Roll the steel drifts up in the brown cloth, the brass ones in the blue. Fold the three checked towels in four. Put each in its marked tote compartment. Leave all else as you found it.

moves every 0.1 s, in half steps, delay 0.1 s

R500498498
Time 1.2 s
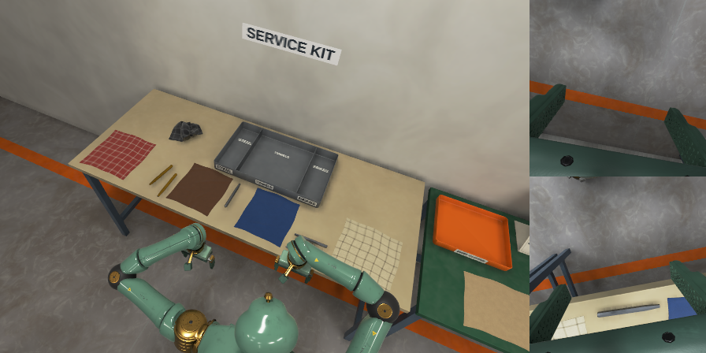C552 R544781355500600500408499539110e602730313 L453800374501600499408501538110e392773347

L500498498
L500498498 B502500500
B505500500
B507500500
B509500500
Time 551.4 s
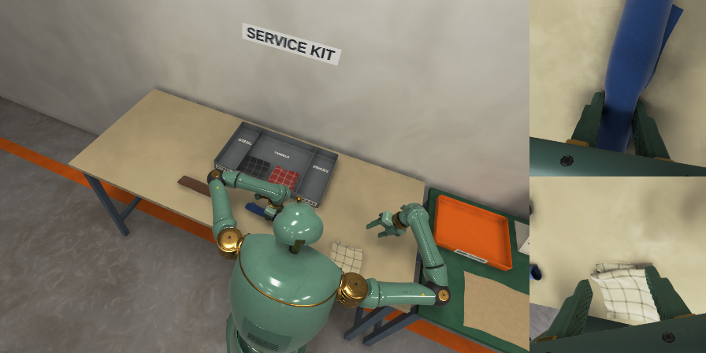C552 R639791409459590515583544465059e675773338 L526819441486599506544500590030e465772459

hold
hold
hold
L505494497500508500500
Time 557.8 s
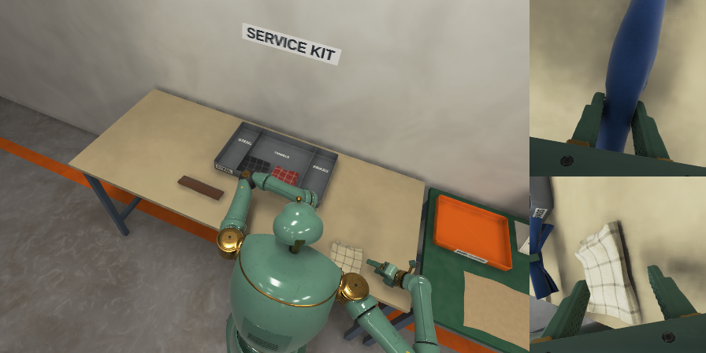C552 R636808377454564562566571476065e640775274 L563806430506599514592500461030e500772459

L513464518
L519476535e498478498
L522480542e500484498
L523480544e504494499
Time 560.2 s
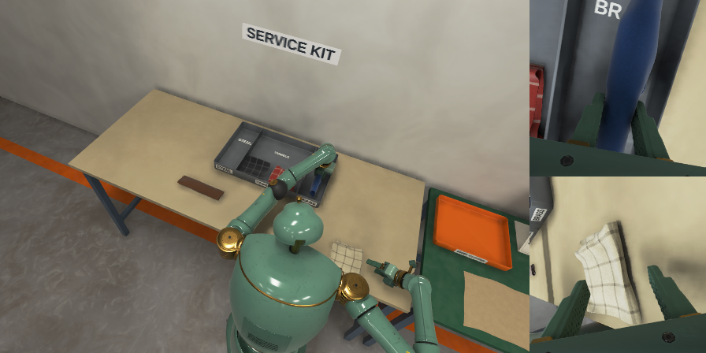C552 R636808377454564562566571476065e640775274 L592806496507598516592500461030e532769445

L498528500
L496528501500500502500
L496524501498500502490
L494524501498500500479
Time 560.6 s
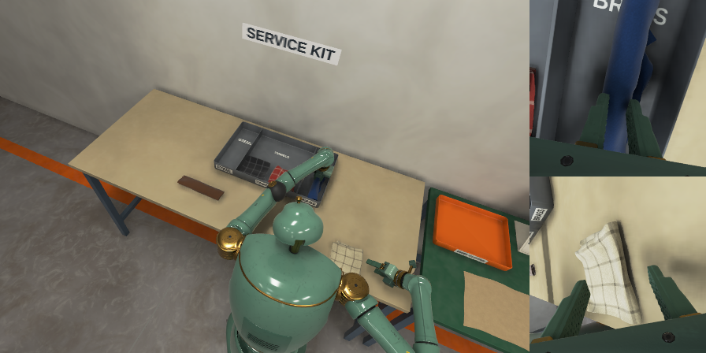C552 R636808377454564562566571476065e640775274 L592813496507598516592500461021e531773446

L491518503
hold
hold
hold
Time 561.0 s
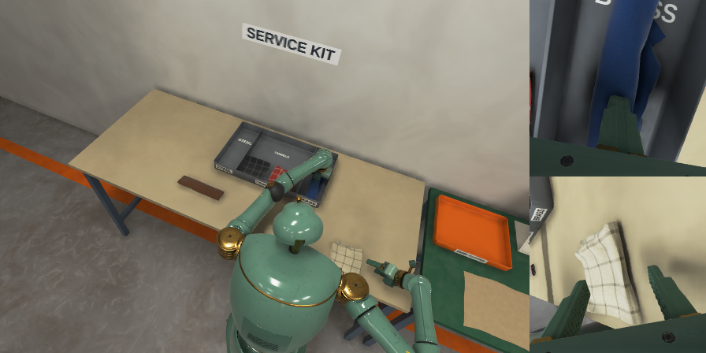C552 R636808377454564562566571476065e640775274 L591816496507599516592500461000e529776447

L498480500
L496462499
L494454499
L494456499500498500510
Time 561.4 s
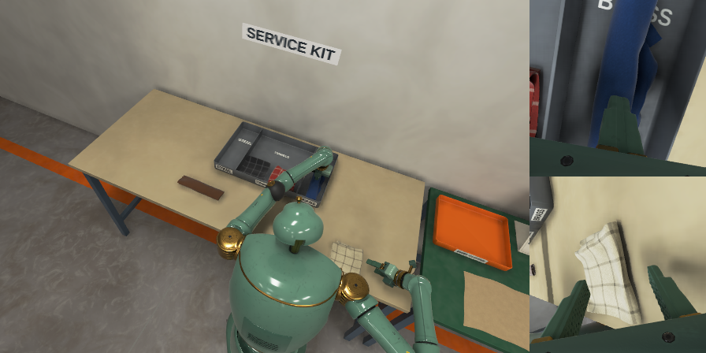C552 R636808377454564562566571476065e640775274 L590811496507599516592500461000e529774447

L490464500501486496507
L486474500501474494504
L481480503499470492500
L482480501500470490505
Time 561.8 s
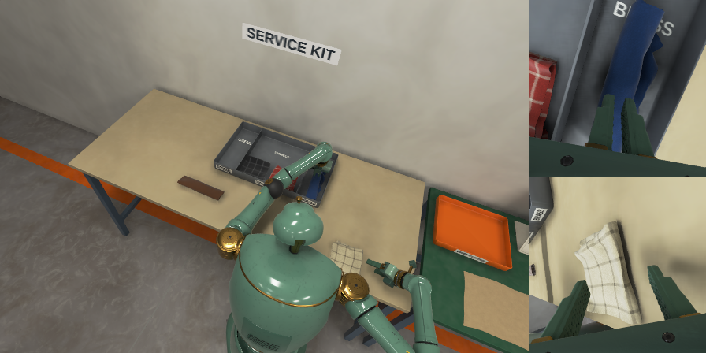C552 R636808377454564562566571476065e640775274 L588804497508598517596497473010e527771448

L482478501499468492500
L482478501497468491505
L484478499499470492500
L482480501499470492505
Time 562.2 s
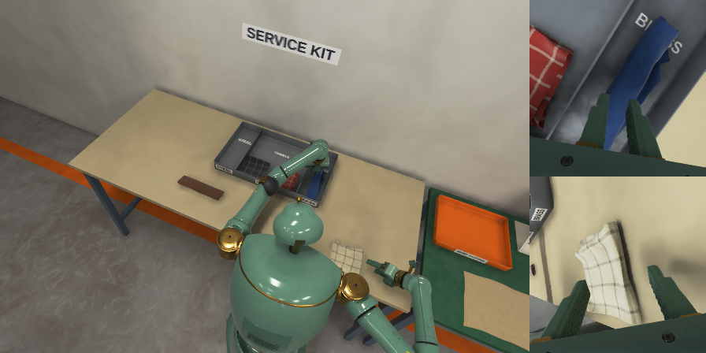C552 R636808377454564562566571476065e640775274 L584799497511598518599490497020e522771451

L482480501499468492500
L484478501499468492505
L484478501498470489500
L482480501498470489505
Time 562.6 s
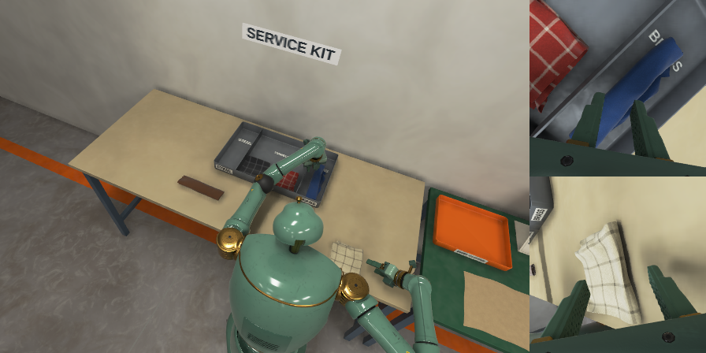C552 R636808377454564562566571476065e640775274 L581795498512597520596483520030e517771454

L482484501497468491500
L481488503495468491505
L481488503495468491500
L479488503496468489505
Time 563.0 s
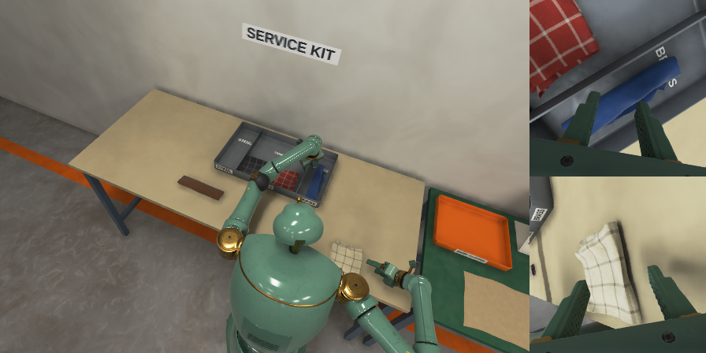C552 R636808377454564562566571476065e640775274 L577792498514597521587478543040e512770456

L482488501496468489500
L481490503495468491505
L481490503493468491500
L479490503496468489505
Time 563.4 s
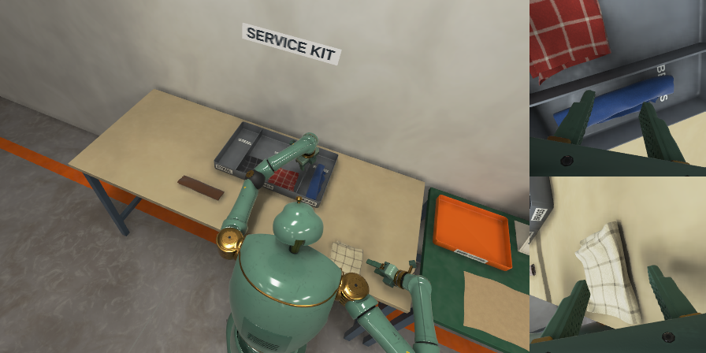C552 R636808377454564562566571476065e640775274 L573790499516596521572474564050e507769458

L479490503496468489500
L481490505495468491505
L481488505495468491500
L482488501495470491500
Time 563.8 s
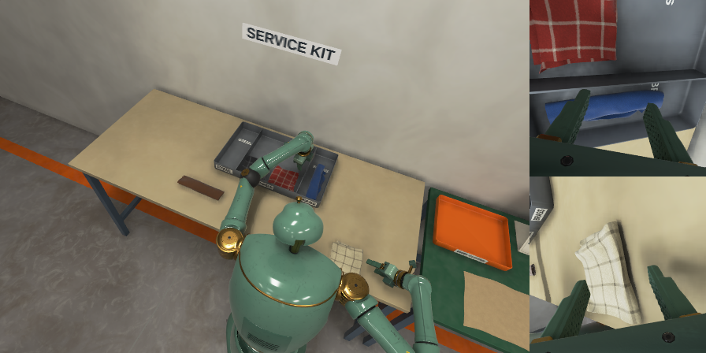C552 R636808377454564562566571476065e640775274 L569788500518596522552472581060e501768459

L488494500497482493500
hold
L500500500
hold
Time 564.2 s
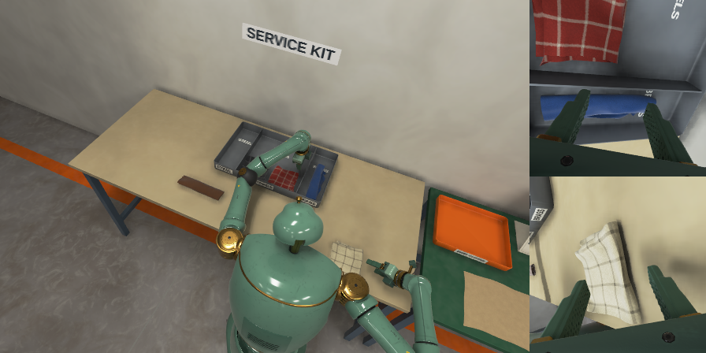C552 R636808377454564562566571476065e640775274 L567787500519596522541471586060e498767459

hold
R502500498 B500501500
R505500497 B500503500
R507498495 B500504500
R509498495 B500506500
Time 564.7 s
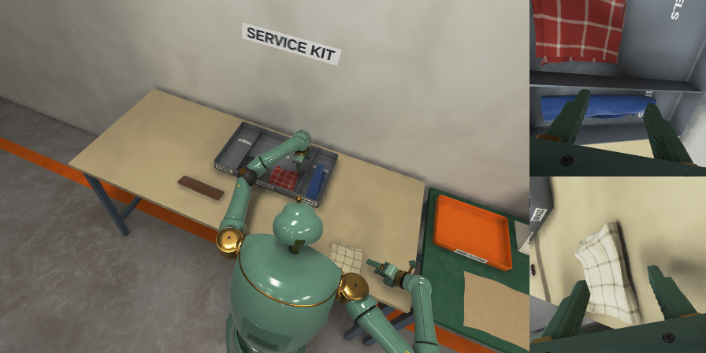C552 R636809377454564562566571476065e640775275 L566787501519596522542471586060e498767460

R513500494 B501508500
R515498492 B501509500
R520498491 B500510500
R522500489 B500512500
